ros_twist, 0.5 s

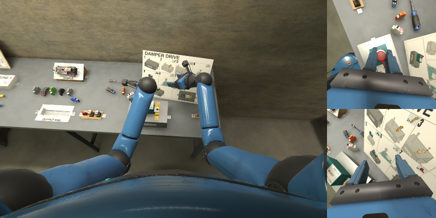R 656 -90 205, 57 51 -65, 66 -75 0, 71. L 541 129 193, 28 38 -88, 81 -58 1, 25. Base. Camera 95 -3 881, 49 -2 -87, -4 -100 0

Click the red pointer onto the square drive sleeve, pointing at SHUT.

right_twist: {linear: {x: 0.000, y: 0.000, z: 0.000}, angular: {x: 0.00, y: 0.00, z: 0.00}}
right_gripper: {position: 0.071}
left_twist: {linear: {x: 0.000, y: 0.001, z: -0.009}, angular: {x: 0.00, y: 0.00, z: 0.00}}
left_gripper: {position: 0.000}
cmd_vel: {linear: {x: 0.000, y: 0.000}, angular: {z: 0.000}}
